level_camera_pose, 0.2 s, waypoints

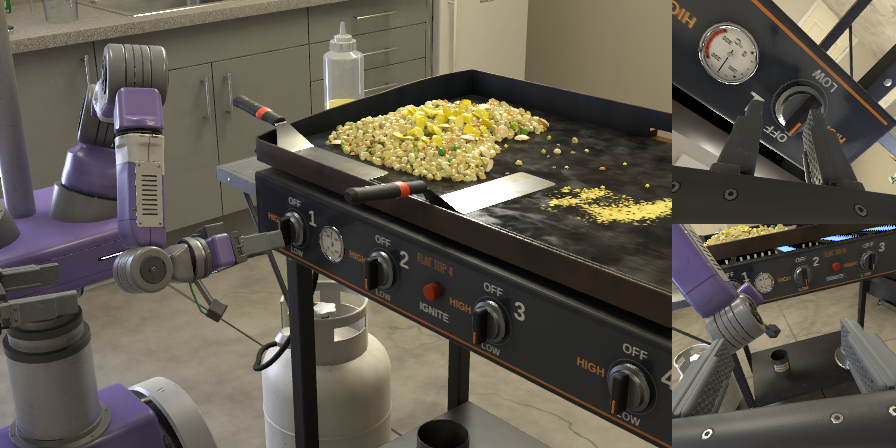R -382 550 1146, 88 7 47, 47 -2 -88, 94. L -125 610 1418, 78 9 62, -57 49 65, 37. Camera 1454, -1 38 93, 100 3 0
R405638536588507547547498412094 L469652604578509562443549565037

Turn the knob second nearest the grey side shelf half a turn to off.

L471652599580508560461582541037
